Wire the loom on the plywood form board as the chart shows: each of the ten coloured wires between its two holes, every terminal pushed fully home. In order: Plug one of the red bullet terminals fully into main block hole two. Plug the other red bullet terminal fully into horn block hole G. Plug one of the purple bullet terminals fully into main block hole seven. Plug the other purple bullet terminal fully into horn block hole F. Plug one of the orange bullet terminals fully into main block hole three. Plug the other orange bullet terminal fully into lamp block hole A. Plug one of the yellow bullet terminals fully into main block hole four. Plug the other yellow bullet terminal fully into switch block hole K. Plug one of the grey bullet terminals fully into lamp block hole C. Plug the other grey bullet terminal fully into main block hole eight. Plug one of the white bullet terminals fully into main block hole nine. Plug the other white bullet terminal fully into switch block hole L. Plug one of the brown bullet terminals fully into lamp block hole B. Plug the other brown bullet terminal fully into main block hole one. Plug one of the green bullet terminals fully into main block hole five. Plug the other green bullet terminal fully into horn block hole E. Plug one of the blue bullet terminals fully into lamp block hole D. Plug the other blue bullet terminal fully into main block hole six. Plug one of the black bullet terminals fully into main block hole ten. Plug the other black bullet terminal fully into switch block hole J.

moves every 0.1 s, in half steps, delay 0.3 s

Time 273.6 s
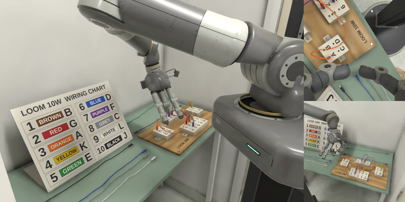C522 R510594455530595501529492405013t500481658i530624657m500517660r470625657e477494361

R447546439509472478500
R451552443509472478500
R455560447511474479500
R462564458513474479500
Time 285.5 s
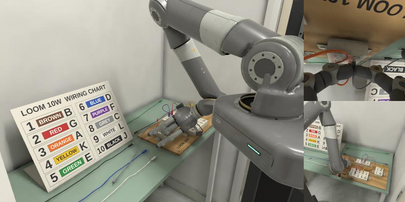C522 R515623470431565533455497411001t500486658i530595676m500510661r470595677e512493443

hold
hold
R498514500
R498514500498500500500
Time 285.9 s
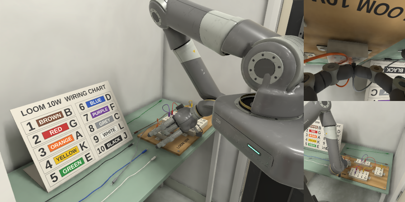C522 R515623470431565533455498411001t500486658i530595676m500510661r470595677e512494444

R498514500
R498512500
hold
hold
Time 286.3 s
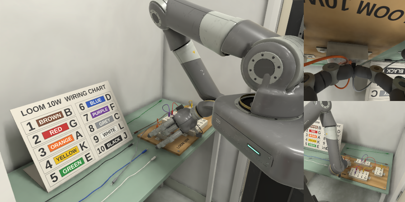C522 R515624470431564532455497411001t500486658i530595676m500510661r470595677e512495444

R500506500t500513492m500479486
R500500500t500500501m500499500
Rt500498500m500501500
R502496502t500497500m500503500
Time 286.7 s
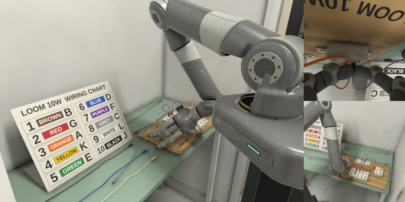C522 R515624470431565532455497411001t500486658i530595676m500510661r470595677e513495444

R512472505498502498500t500496500m500505500
R522446509496506494500t500494500i500509496m500507500r500508496e488446467
R525432509491512485500t500497499i500517491m500505499r500517491
R524430505483518477500i500517491m500503499r500521487
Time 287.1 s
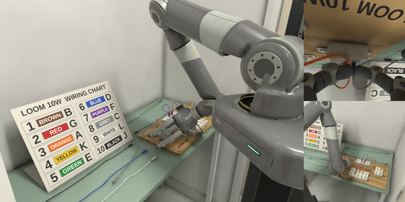C522 R516622470432565532455497411006t500483659i530595676m500513662r470595677e513492443

R522428503479520475500i500516489r500519487
R516426499479520477500i500514489r500514489
R507426488479520477500i500511491
R497430478477520477500i500508494r500505496e493416373
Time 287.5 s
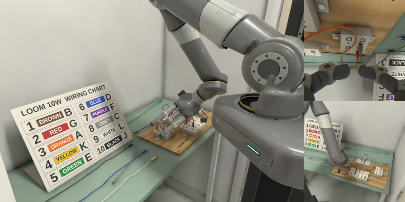C522 R522607472446578532444495417013t500481658i530612667m500517660r470615665e507473426

R480446463477520477500
R465464452475518477500
R453482445475518479500r500500499
R449498445475520481500
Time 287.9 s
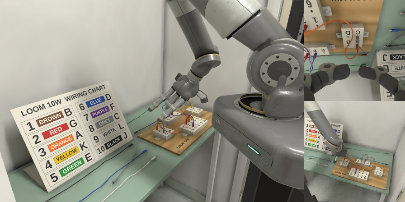C522 R522593466463590525431492428013t500480658i530624657m500517660r470624657e506455400

R447510445473518482500r500503498e475508442
R447518449473518482500r500503497
R447522449473518484500r500505496
R447526449471518486500r500502498
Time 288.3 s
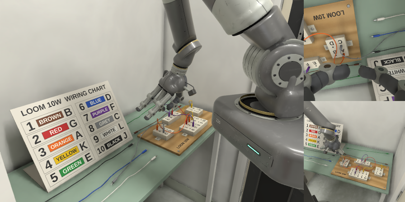C522 R512591454480597511421490440014t500480658i530624657m500517660r470621661e505451383

R449528451471518488500
R449530451471518488500
R451532451469518490500
R451534453468518492500
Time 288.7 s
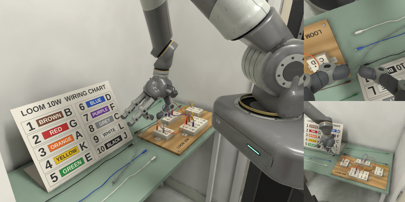C522 R500597442491599493412489453014t500480658i530624657m500517660r470625657e497458379

R450534457468518494500
R448534457470518496500
R450536455470516498500
R450538455468516498500
